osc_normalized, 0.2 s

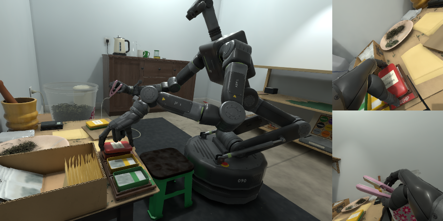R 752 -178 160, 27 94 -19, 78 -10 61, 35, tips 12 21 124, 24 71 125, 7 70 125, -10 41 61, -22 40 56. L 638 411 52, 7 11 -99, -91 -40 -10, 96, tips 15 10 124, 24 -102 125, 7 -102 126, -10 -43 56, -22 -42 51. Base. Camera 538 1031 379, -11 -95 -28, -99 9 8

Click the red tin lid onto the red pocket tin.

[0.000, 0.000, 0.000, 0.000, 0.000, 0.000, 0.58, 0.000, 0.000, 0.000, 0.000, 0.000, 0.000, 0.000, 0.000, 0.000, 0.000, 0.000, 0.000, 0.000, 0.000, 0.000, 0.001, 0.009, -0.011, -0.073, -0.031, -0.004, -0.71, 0.000, 0.000, 0.000, 0.000, 0.000, 0.000, 0.000, 0.000, 0.000, 0.000, 0.000, 0.000, 0.000, 0.000, 0.000, 0.000, 0.000, 0.000]
